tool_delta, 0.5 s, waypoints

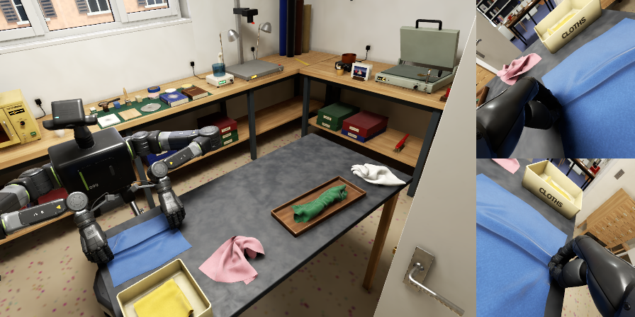R -527 808 665, 7 100 -1, 54 -4 -84, 0, tips 15 45 122, 22 54 126, 4 53 125, -13 48 122, -27 50 110. L -326 808 799, -3 100 -7, -55 4 84, 0, tips 14 -46 122, 19 -55 126, 4 -51 124, -12 -48 122, -28 -50 109. Base. Camera 823, -4 54 84, 100 8 0

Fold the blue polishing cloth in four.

R502501486501500500500t505528485i497480491m500492496r500500500l500500500 L501499485499500500500t506474486i500520491m501506497r500500500l500500500 B500500500
